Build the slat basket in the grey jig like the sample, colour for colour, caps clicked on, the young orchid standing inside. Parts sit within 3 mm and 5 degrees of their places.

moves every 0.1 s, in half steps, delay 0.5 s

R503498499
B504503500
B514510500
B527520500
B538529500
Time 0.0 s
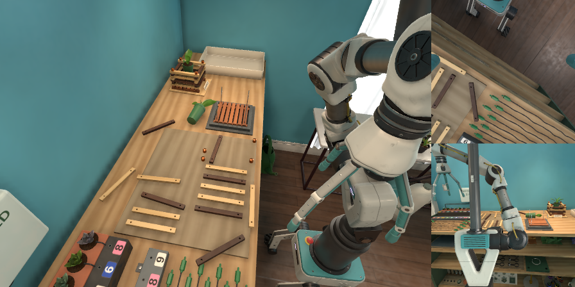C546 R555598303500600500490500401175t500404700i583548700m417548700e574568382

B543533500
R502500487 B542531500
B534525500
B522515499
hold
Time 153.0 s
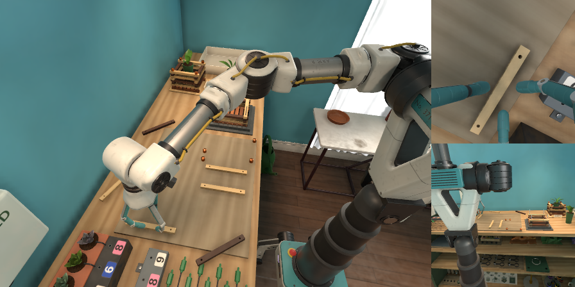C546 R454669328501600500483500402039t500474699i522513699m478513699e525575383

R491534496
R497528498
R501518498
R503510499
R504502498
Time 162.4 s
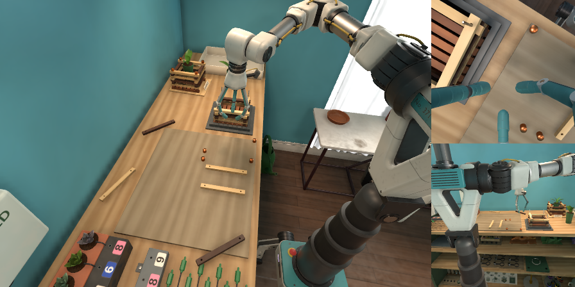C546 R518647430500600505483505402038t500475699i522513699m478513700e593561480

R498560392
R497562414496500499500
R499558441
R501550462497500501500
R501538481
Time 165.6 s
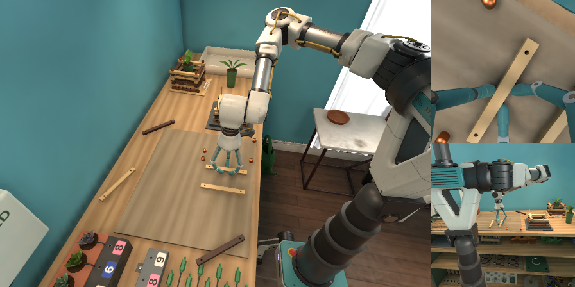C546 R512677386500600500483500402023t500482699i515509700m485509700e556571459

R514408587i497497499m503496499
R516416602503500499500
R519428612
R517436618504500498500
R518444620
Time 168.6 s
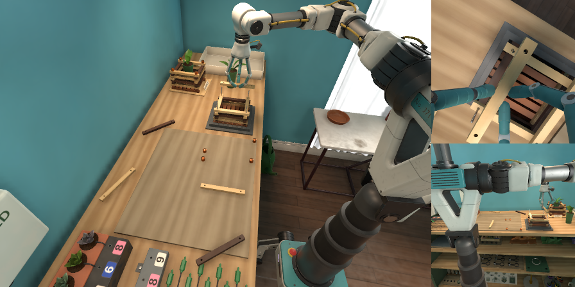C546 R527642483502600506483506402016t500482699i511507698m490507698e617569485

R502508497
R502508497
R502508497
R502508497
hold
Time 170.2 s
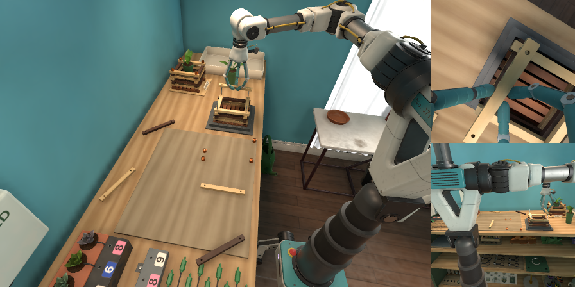C546 R525648486501600505482505402016t500481699i510507698m490506698e616570485

hold
hold
hold
R497504508504498501500
R491512518511496502500t500506498i502497500m499497500
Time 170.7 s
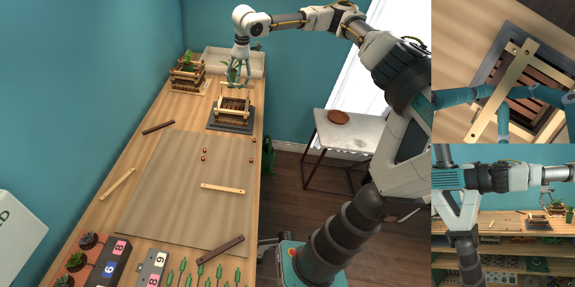C546 R526643483501600506484506402016t500481699i510507697m490506697e618570485

R491518518
R496518509
R502514501
R504512498502500501500
R502508497
R501508498
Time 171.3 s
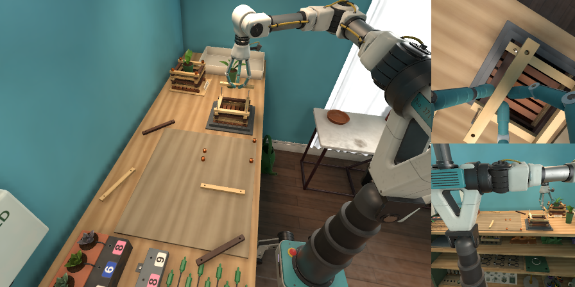C546 R526644484501600508484508402016t500481699i511507697m490506697e617570485

R501506498
R502506497
hold
R502500497
hold
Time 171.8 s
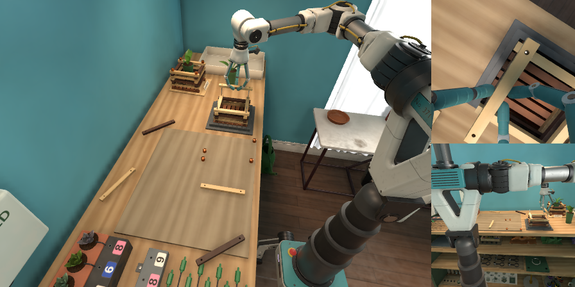C546 R525648486500599510485510402016t500481699i511507697m490506697e617570485

hold
R501504498
R502514497
R502526497
R502534497
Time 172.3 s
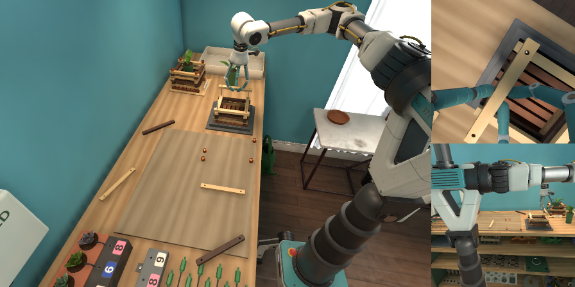C546 R525650486500599511485510402016t500481699i511507697m490506697e617570485

R501538498e496500499
R501534498e494498501
R501526498e497498501
R502518497e499500502
hold
R502502497
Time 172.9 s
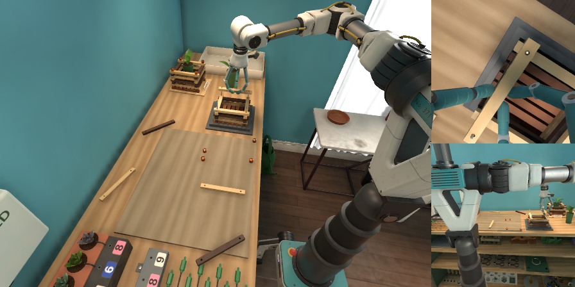C546 R525654486500599510485510402016t500481699i511507697m490506697e617571485

hold
hold
Rt500505499i501498501m499497500
R501500498t500502500i500499500m500499500
Rt500499500i501500500m499500500
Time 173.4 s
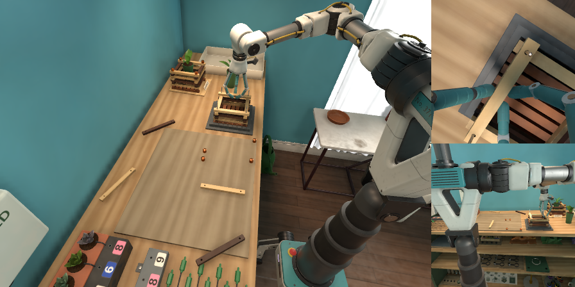C546 R525659486500599511485510402016t500481699i511507697m490506697e616570484

R502496497t500499500i501501500m499501500
R502484497t500498500i502501500m498501500
R503468492t500498500i503501500m497501500
R499454473500498500500t500494499i507503500m493504500
R498448446500496500500t500496500i508504501m491504501
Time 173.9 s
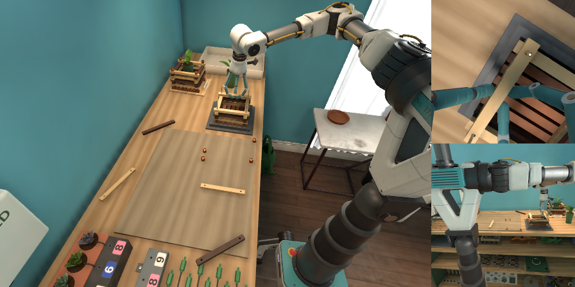C546 R525660486500599510485510402017t500481699i511507698m490506698e616570484

R495450410500490500500i507504501m492504501
R493458382498488499500i504502501m495502501
R492468365498484499500i502501501
R490476356497484498500m499501501
R492484355496484499500
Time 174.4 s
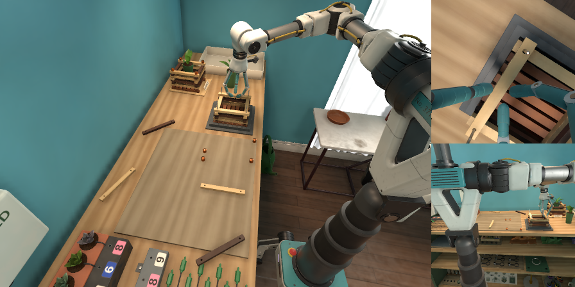C546 R525656485500599511485510402025t500477699i515509698m486509698e616570485

R492486355496484499500
R492490355496484499500
R490494354496484499500
R490498354496484499500e415456472
R490498354497484501500e410448466
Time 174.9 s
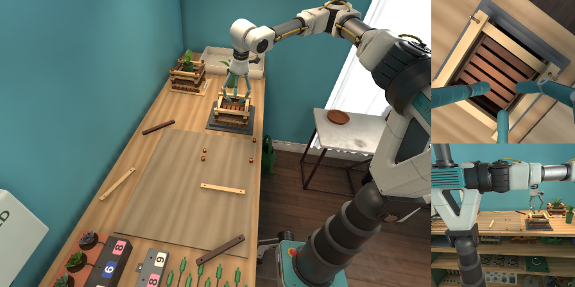C546 R523648462499599510494510401038t500474699i522513699m478513699e610568484

R490498356497486501500e405452458
R493500356498486499500e403470454
R492504355497484498500e400480448
R492506355497484498500e399484439
R490508354496484499500e400488430
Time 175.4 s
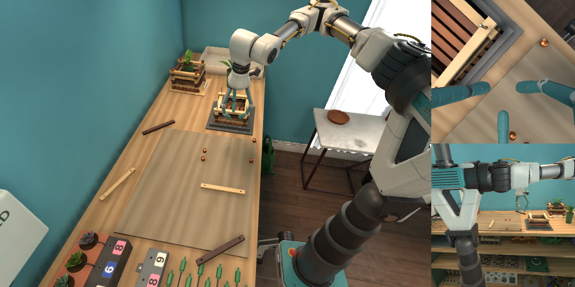C546 R520647431498600507506507400039t500474699i522513699m478513700e594565480

R492508355496484499500e403494425
R492510355496484499500e404498417
R492512355496484499500e407502409
R490514356497484501500e412504402
R490516356497484501500e418508399
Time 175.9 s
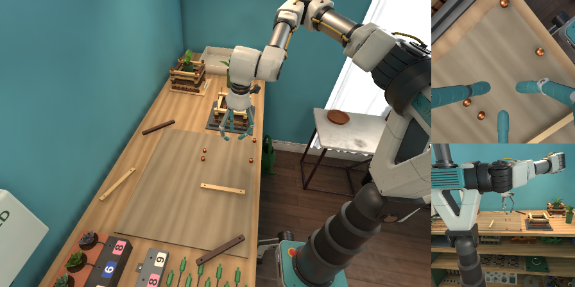C546 R517648401498600506517506402039t500474699i522513699m478513700e571556469

R490518356496484499500e424514394
R490518356496484499500e431518391
R492522357497484498500e437520386
R492526357497484501500
R492530357497484501500
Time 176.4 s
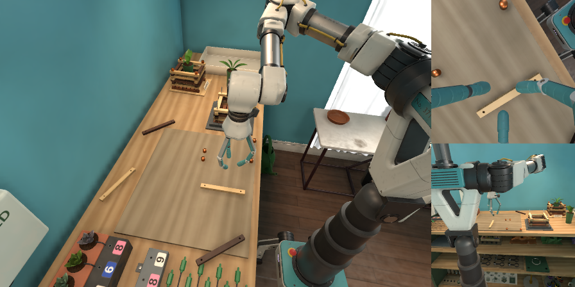C546 R515651371499600504528504404039t500474699i522513699m478513700e549555450

R492536362497486501500
R491538376497486498500
R494540397497488498500
R496538423497490501500e487528433
R498536446
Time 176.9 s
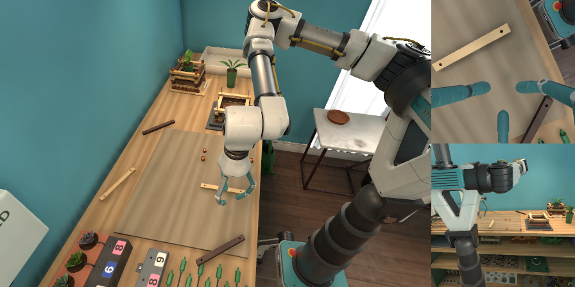C546 R512655341499600502539502408039t500474699i522513699m478513700e533558425

R500530468499496502500
R499524483
R500514493
hold
hold
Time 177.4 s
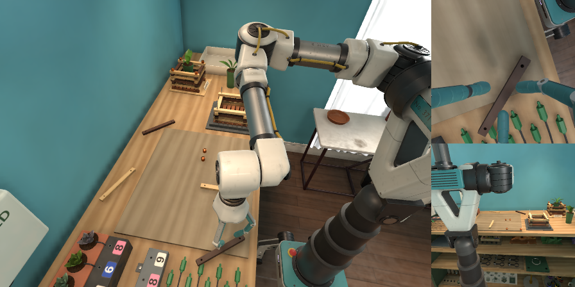C546 R510664316501600501548500412039t500474699i522513699m478513700e526566403

hold
hold
R503498499500498500500
R499504497500500500500
R492514494
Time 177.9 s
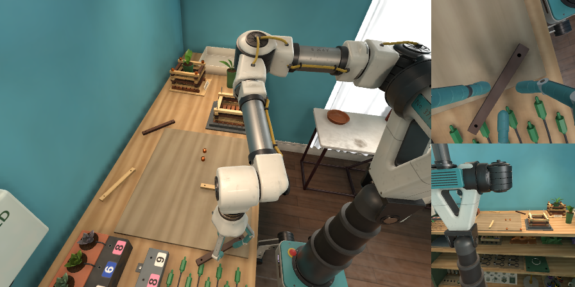C546 R509669312500600500550500413039t500474699i522513699m478513700e526569398

R487526491499502502500
R489532491499502502500
R494530494
R499524497
R501514498
hold
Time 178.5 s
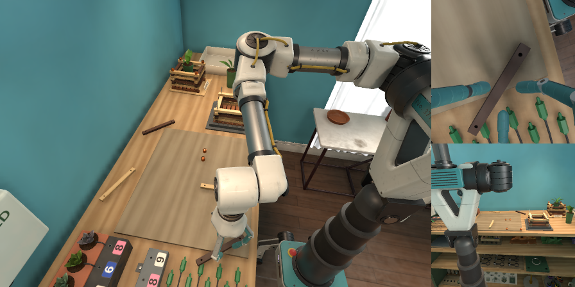C546 R508670312500600500550500413039t500474699i522513699m478513700e525570398

hold
hold
hold
hold
hold
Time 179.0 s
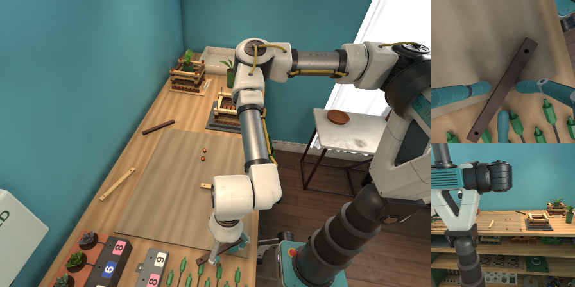C546 R507675311500600499549500413039t500474699i522513699m478513700e525573397

R501500498
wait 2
R503500499t500505500i495497500m505497500
R503502499t500511500i491494500m510494500
Rt500512500i490494500m510494500
Rt500503499i495497498m505497498
R502490497t500504498i495496497m505496497
R501478498
R502456508500498500500t500507499i494496499m506496499
R502438523500496500500e503460528
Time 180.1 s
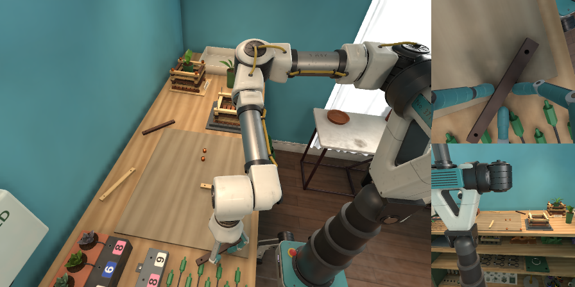C546 R507676311499600499549500413023t500482699i516509700m484509700e525574397

R502426554502490501500e508444556
R503422582503484499500
R504428606503480499500
R504436620503480499500
R504448628503480499500
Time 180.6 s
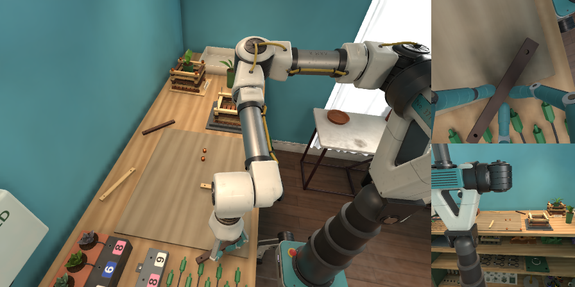C546 R507672312500600499549500413016t500483699i511508698m489508698e525573398

R504454630503480499500e548468619
R504460630503478499500e555472616
R504466630503478499500e561474613
R504468630503478499500
R505472633503480499500
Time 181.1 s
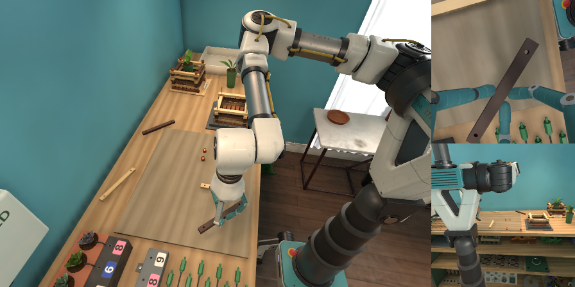C546 R507657332499600500559501419015t500483700i509508698m491508699e529562415

R505474633503480499500
R505476633504480501500e582492596
R505478633504478501500
R505478633504478501500
R503480635503478499500
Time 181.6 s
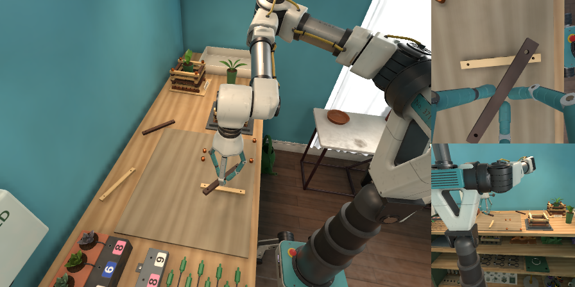C546 R508650360499600501571502430015t500483700i509508698m491508698e541556439

R503482635503480499500
R503484635502480501500e595510566
R503484635503480502500
R503484635503478502500
R506486634504478501500
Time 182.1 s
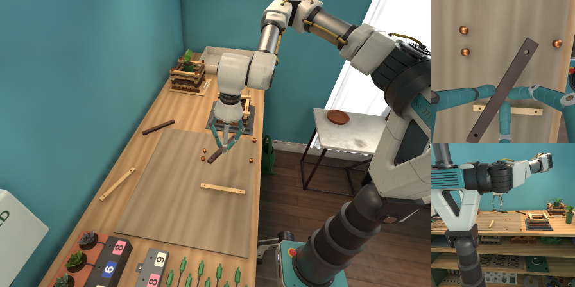C546 R509645389498600502581503442015t500483700i509508698m491508698e559555460

R505488636503480499500
R503490635502480501500
R503490635503480502500e579516529
R505492636503478502500
R503492635503478502500
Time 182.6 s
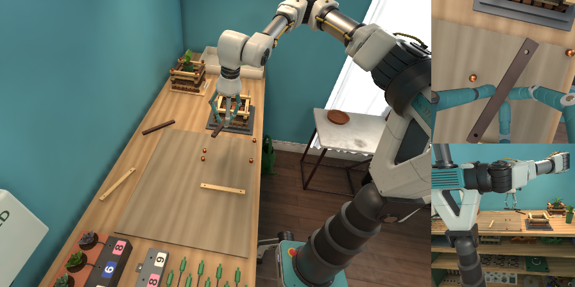C546 R510642418497600503589504455015t500483700i509508698m491508698e579557474

R505494633503480502500
R504498620503482502500
R504498606503484499500
R503500582503486499500
R504502563503490499500
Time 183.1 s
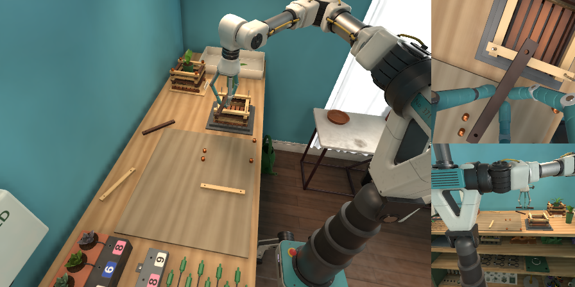C546 R510641444496600503594505467015t500483700i509508698m491508698e596561481

R504504541502494501500
R502504526
R502502511502498501500
hold
hold
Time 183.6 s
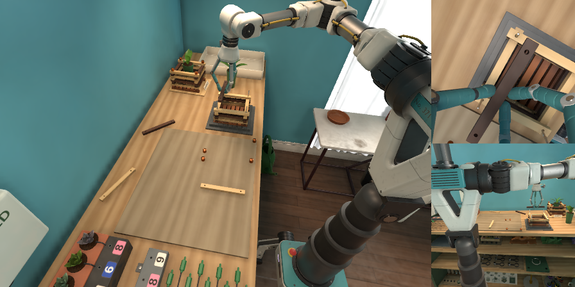C546 R511641471495600504598505481015t500483700i509508698m491508698e605565483

hold
hold
hold
R501496496
R501494496
hold
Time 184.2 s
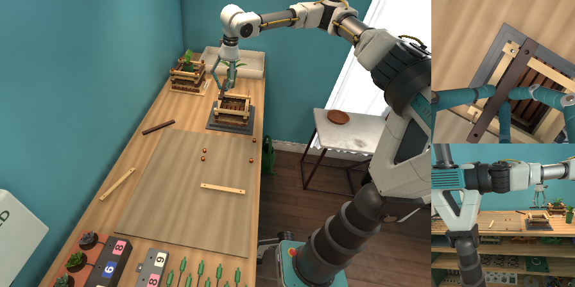C546 R511642476495600504598506483015t500483700i509508698m491508698e607566483

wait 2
R490506493498500503500
R478514490497500505500
R478520490
R487518494
R498514496e494498498
R502510497e500498500
R502508497e498494499
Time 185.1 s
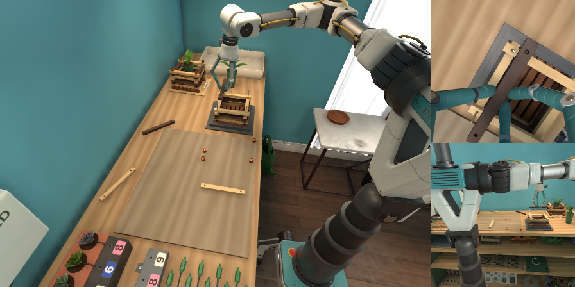C546 R511642475495600504598506483015t500483700i509508698m491508698e606566483

R502508497
R502508497
R504506498
hold
hold
